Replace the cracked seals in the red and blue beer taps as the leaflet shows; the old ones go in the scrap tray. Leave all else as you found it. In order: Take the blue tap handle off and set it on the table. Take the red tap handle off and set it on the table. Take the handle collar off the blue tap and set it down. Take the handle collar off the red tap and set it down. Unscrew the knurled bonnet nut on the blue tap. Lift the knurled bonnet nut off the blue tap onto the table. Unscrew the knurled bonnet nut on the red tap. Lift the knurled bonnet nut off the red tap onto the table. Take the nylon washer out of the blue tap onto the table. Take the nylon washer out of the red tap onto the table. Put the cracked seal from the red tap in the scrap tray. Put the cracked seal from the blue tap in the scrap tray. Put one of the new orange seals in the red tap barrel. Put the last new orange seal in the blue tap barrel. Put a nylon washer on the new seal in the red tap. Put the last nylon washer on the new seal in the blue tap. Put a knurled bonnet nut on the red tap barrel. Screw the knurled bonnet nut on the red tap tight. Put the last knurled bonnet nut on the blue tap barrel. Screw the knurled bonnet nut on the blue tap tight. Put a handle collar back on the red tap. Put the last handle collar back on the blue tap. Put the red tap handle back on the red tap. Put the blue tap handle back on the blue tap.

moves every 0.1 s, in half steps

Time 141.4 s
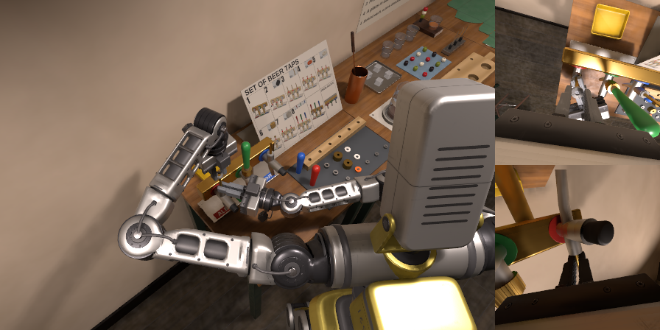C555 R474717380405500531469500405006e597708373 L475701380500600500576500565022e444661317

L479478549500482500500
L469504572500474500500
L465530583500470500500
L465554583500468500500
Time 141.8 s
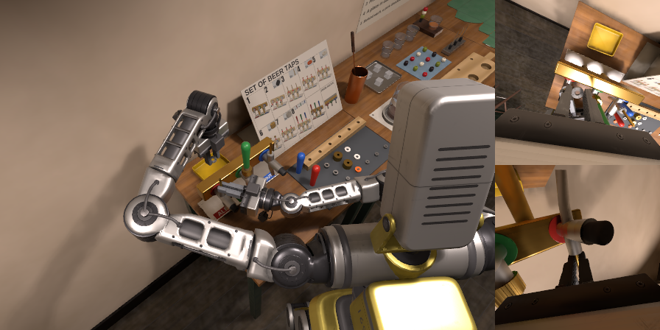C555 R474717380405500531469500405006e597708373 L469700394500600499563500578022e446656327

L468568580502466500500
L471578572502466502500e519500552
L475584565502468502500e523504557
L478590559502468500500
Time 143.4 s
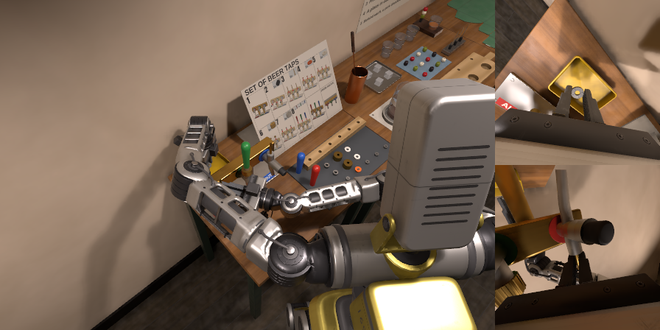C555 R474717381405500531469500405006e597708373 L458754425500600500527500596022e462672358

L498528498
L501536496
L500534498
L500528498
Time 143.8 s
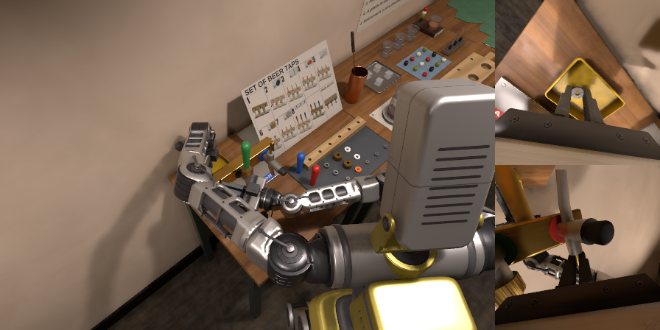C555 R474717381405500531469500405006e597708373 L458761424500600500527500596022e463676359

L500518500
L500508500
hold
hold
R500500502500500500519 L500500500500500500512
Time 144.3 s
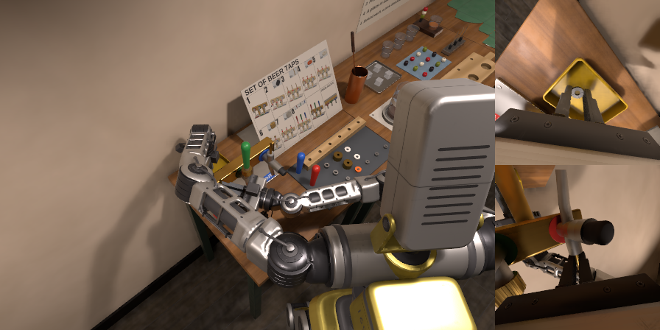C555 R474717381405500531469500405006e597708373 L458763424500600500527500596022e463677359

hold
hold
hold
L500492500e501488504
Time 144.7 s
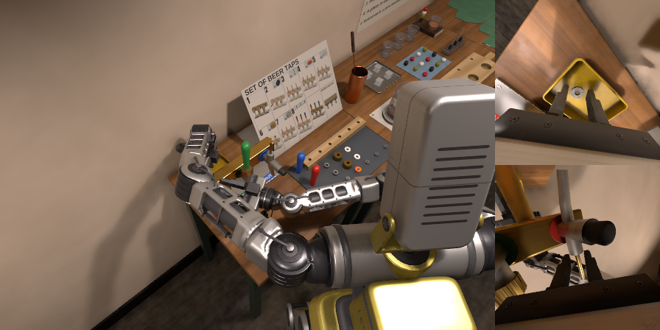C555 R474717381405500531469500405025e597708373 L458763424500600500527500596034e463677359

L500476500e496478497
R509500495 L502454500
R526500490 L500438498
R549500488 L513426498
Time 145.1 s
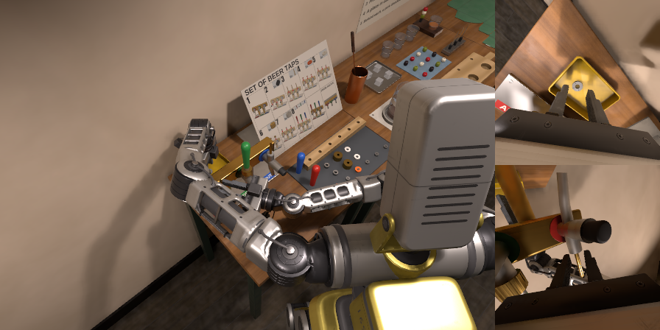C555 R476717380405500531469500405025e599708374 L458755424500600500527500596034e461671358

R566500485500502500500 L533420498
R580500496500506500500 L554418495
R590500518500512500500 L568418495498502500500
R597500537500514500500 L576420495498510500500
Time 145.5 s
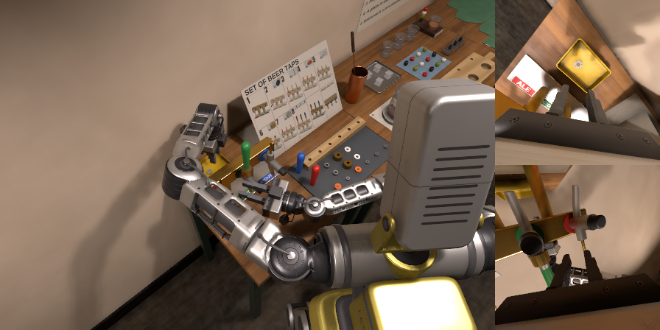C555 R490717379406500534466500406025e614709378 L466739423500600500527500596034e459662354

R600500546500514500500 L582424496500524500500
R597498551500514502500e590492509 L586428495500534500500e515460505
R593498559500514502500 L590432493500536500500
R581500571500514500500 L593440490498536500500
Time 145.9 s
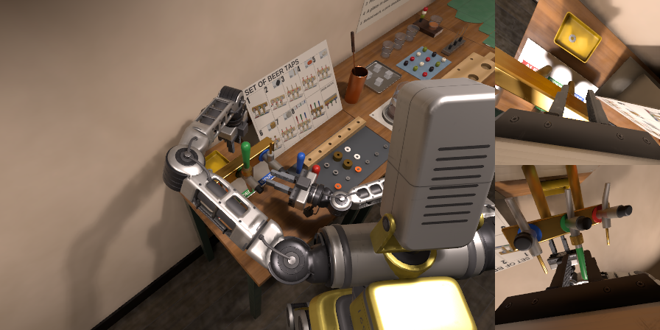C555 R514717390411500545455499411025e633708380 L487721422499600501547500588034e462654355

R563500582502514500500 L596450484498536500500
R535498577502512500500 L596464474500536498500
R508500558500508500500 L592484463500534498500
R494500535500506500500 L574504462500530500500e513488508
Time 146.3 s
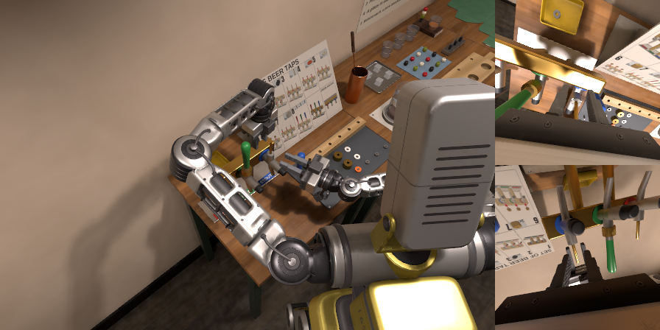C555 R523717405415500552448500415025e641706380 L507713416500600501569500572034e465650358

L546526471498522500500e509498508
R497500504 L521534483498512498500
L507530493
L500518498
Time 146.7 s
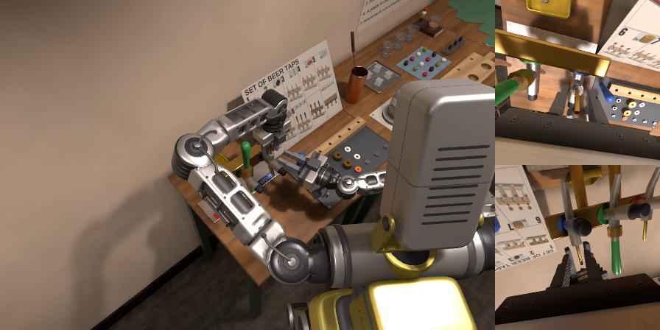C555 R522717407415500553447500415025e639706380 L514719412500600500576500565034e466650359

L500508500500500500500
hold
hold
L500500500500500500466
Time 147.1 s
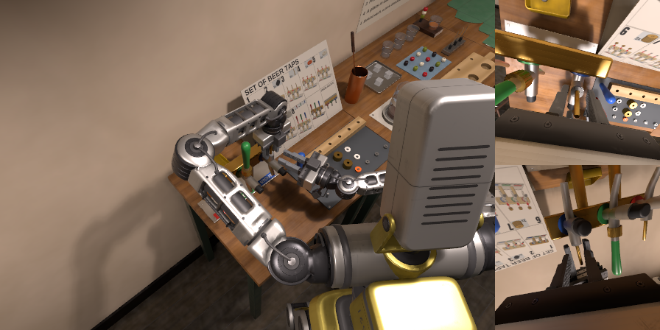C555 R522717407415500553447500415025e639706380 L514720412500600500576500564034e466651359

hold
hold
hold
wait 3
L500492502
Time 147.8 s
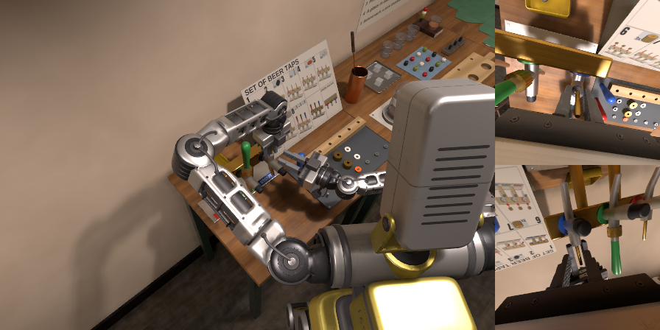C555 R522717407415500553447500415025e639706380 L514720412500600500576500564022e466651359

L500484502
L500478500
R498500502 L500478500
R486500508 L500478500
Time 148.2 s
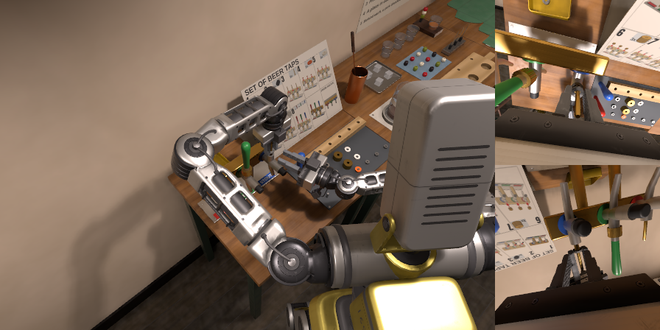C555 R521717407415500553447500415025e639706380 L514715412500600500576500564022e466649359

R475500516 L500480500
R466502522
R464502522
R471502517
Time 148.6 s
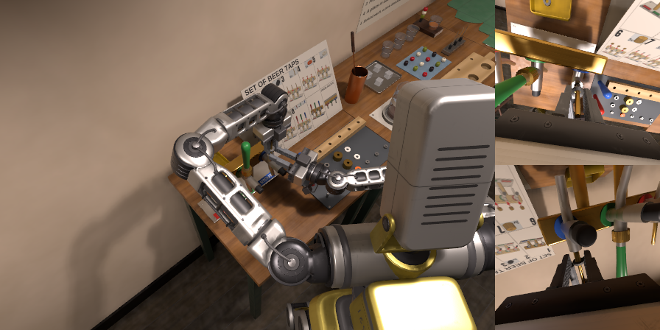C555 R514717412415500553447500415025e633706381 L514713412500600500576500564022e466649358

R482500511
R491500507 L500498500
hold
hold
hold
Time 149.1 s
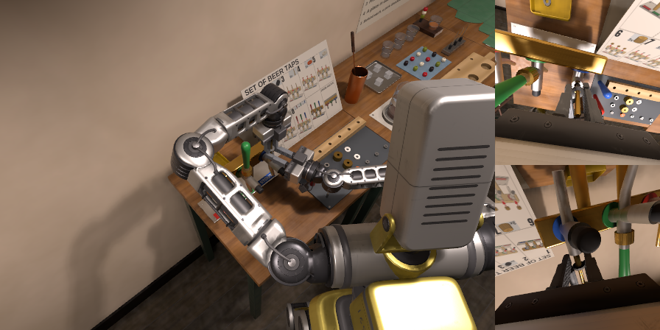C555 R512717413415500553447500415025e630706381 L514713412500600500576500564022e466648358

R500500498498500500475
hold
hold
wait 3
L500494500
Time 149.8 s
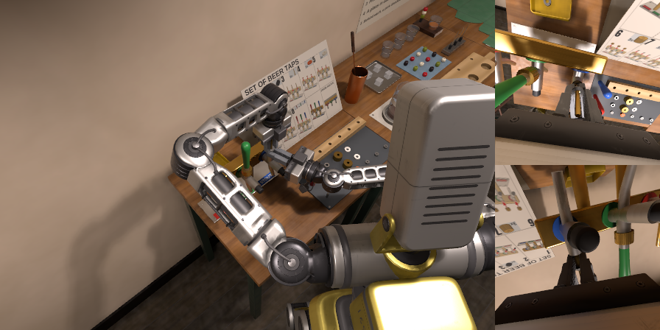C555 R512717413415500553447499415009e630706381 L514713412500600500576500564022e466648358

L500484500
L500472502
L502464502
L502462502
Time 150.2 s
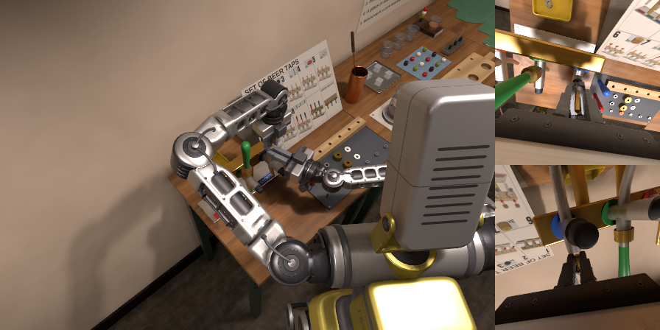C555 R512716413415499553447500415009e630705382 L514709412500600500576500565022e467647358

L502464500
L500472500
L500484500
hold
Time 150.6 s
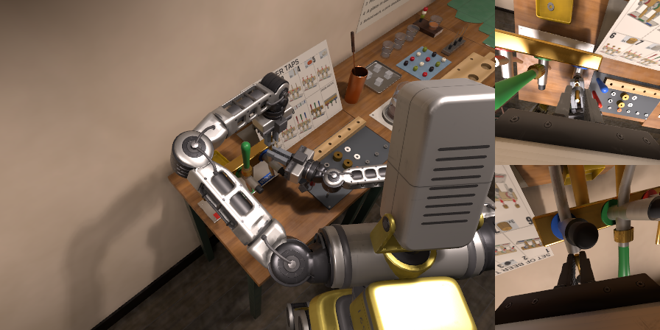C555 R512716413415499553447500415009e630706381 L514704412500600500577500564022e467645357

hold
R502508500500500498512
hold
hold
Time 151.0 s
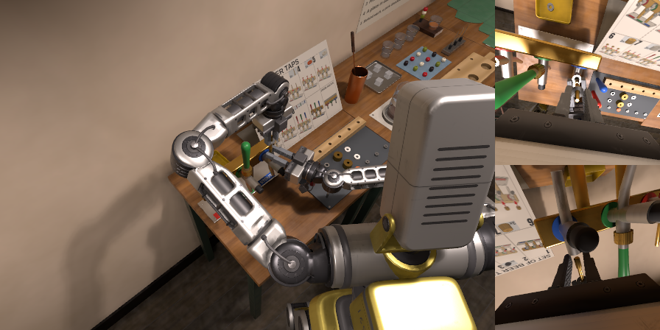C555 R512717413415500553447500415021e630706381 L514704412500600500576500564022e467645357

hold
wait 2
L500502500
L500508500
L500516500
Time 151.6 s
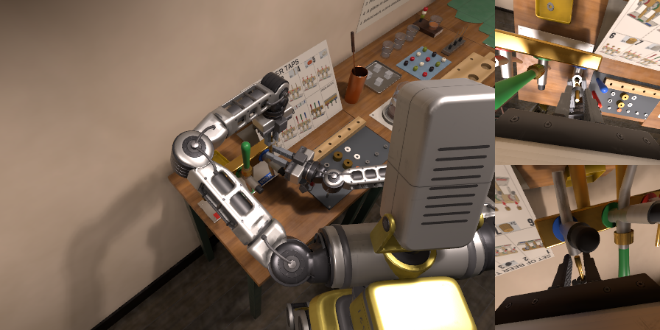C555 R512717413415500553447500415021e630706381 L514705412500600500576500564022e467646357

L500522500e502500502
L500522500
L500520500
L500520500
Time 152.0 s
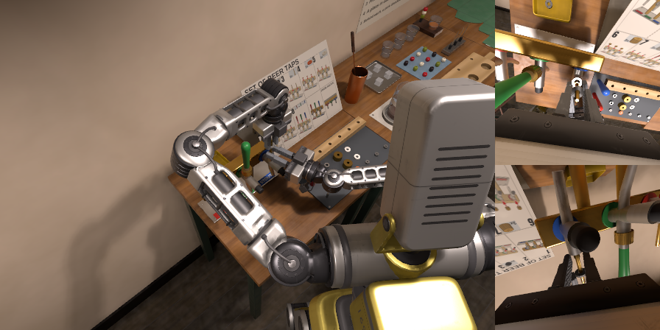C555 R512717413415500553447500415021e630706381 L514710412500600500576500564022e467646358

L500518500
L500516500
hold
hold
